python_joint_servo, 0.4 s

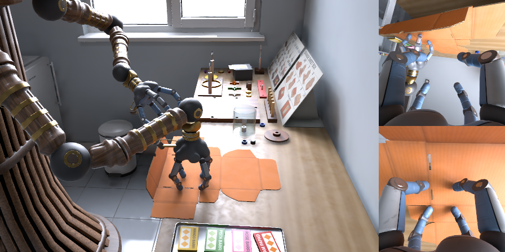R joints 30 40 -73 89 39 -100 -1, 661 -77 19, 0 0 -100, 69 73 -1, 86, tips 0 -56 178, 49 -1 177, 0 49 177, -50 0 177. L joints 79 73 -137 139 -19 -43 46, 540 154 171, 75 -44 -49, -9 67 -74, 108, tips 0 64 179, 63 0 179, 0 -63 179, -63 0 179. Torso joints 380. Base. Camera 798 -1160 799, -11 88 -45, 99 11 -3
right.servo_j([0.528, 0.697, -1.277, 1.555, 0.674, -1.750, -0.010])
right.gripper.move(0.086)
right.move_thumb(0.000, -0.056, 0.178)
right.move_index(0.049, -0.001, 0.177)
right.move_middle(0.000, 0.049, 0.177)
right.move_ring(-0.050, 0.000, 0.177)
left.servo_j([1.386, 1.268, -2.389, 2.425, -0.335, -0.743, 0.795])
left.gripper.move(0.108)
left.move_thumb(0.000, 0.064, 0.179)
left.move_index(0.063, 0.000, 0.179)
left.move_middle(0.000, -0.063, 0.179)
left.move_ring(-0.063, 0.000, 0.179)
torso.move(0.380)
base.move(0.000, 0.000, 0.000)

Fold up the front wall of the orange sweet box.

right.servo_j([0.526, 0.693, -1.271, 1.583, 0.676, -1.770, 0.006])
right.gripper.move(0.092)
right.move_thumb(0.000, -0.056, 0.179)
right.move_index(0.056, 0.000, 0.179)
right.move_middle(0.000, 0.056, 0.179)
right.move_ring(-0.055, 0.000, 0.179)
left.servo_j([1.467, 1.345, -2.295, 2.295, -0.364, -0.357, 0.856])
left.gripper.move(0.123)
left.move_thumb(0.000, 0.071, 0.179)
left.move_index(0.071, 0.000, 0.179)
left.move_middle(0.000, -0.071, 0.179)
left.move_ring(-0.071, 0.000, 0.179)
